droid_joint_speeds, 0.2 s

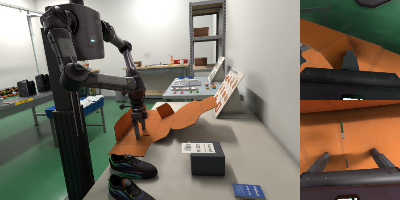R joints 27 29 -61 85 -67 -51 119, 380 -104 815, 5 0 -100, -1 100 0, 110. L joints 21 70 -83 114 -10 -17 104, 299 173 852, 28 -45 -85, -1 88 -48, 0. Torso joints 883. Base. Camera 674 -1042 1224, -23 94 -23, 97 23 -7

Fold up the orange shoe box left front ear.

[0.00, 0.00, 0.00, 0.00, 0.00, 0.00, 0.00, 0.00, 0.50, -0.69, 0.22, -0.32, -1.44, -0.01, 0.75, 1.00, 0.001, 0.000, 0.000, 0.00]
